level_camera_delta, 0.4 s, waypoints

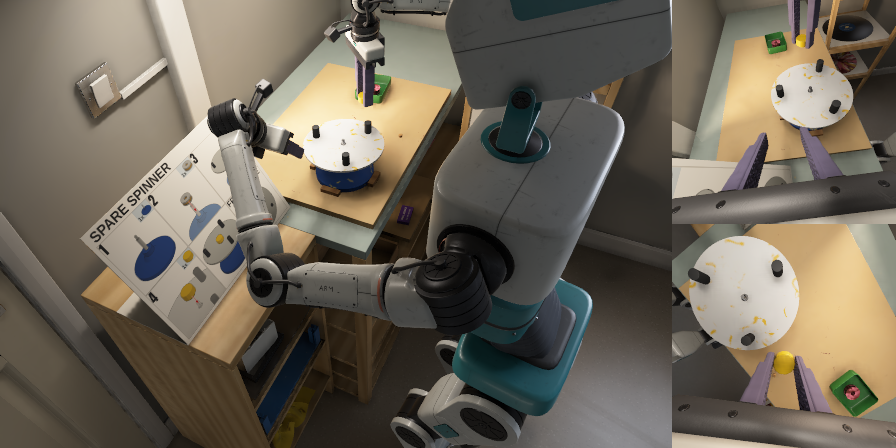R 34 764 1119, 0 100 0, -35 -1 94, 32. L -150 755 916, 27 76 58, 90 1 -43, 53. Base. Camera 1783, -4 74 67, 100 5 0

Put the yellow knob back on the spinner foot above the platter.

R455500411499487500486 L494497490499501499500 B500500500
